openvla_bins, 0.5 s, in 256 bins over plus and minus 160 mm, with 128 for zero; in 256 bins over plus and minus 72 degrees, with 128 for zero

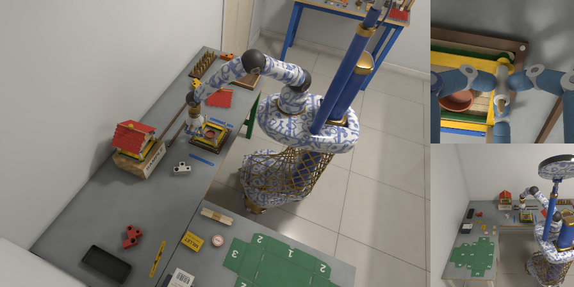R -105 -51 1437, -2 61 79, -70 -57 42, 12, tips 0 -15 132, 13 7 132, -11 6 132. Base. Camera 1183, 3 -60 -80

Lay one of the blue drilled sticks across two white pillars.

144 97 103 127 118 114 63 128 121 128 135 133 128 120 133 128 128 128 128
